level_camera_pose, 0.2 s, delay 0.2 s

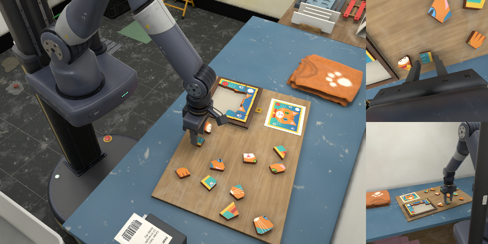R 46 752 606, 1 100 0, -45 0 -89, 37. Base. Camera 798, 0 75 66, 100 0 0
R512688402501600500455500411037 B500500500

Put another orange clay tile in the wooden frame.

R512689401501600499455500411037
